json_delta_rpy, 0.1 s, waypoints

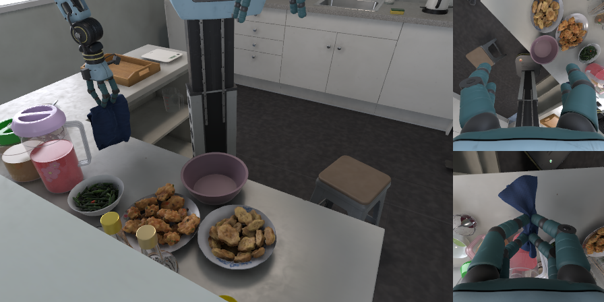R 138 -416 214, 0 0 -100, 73 68 0, 0, tips 18 -5 131, 19 11 131, -19 8 132, -19 -7 132. L 495 -5 535, 0 0 -100, 0 -100 0, 112, tips 19 66 131, 19 -66 131, -19 -66 131, -19 66 131. Camera 1120 -270 678, -77 21 -60, 27 96 -1

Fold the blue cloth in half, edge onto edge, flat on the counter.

{"right": {"position": {"x": 0.4, "y": -0.6, "z": -0.5}, "rotation": {"roll": 0.3, "pitch": 0.2, "yaw": -0.7}, "thumb": {"thumb_x": 0.0, "thumb_y": 26.2, "thumb_z": -17.9}, "index": {"index_x": 0.0, "index_y": -40.3, "index_z": -28.9}, "middle": {"middle_x": 0.0, "middle_y": -40.7, "middle_z": -31.1}, "ring": {"ring_x": 0.0, "ring_y": 40.6, "ring_z": -31.1}}, "left": {"position": {"x": 0.0, "y": -0.4, "z": -0.6}, "rotation": {"roll": 0.0, "pitch": -0.1, "yaw": 0.0}}}
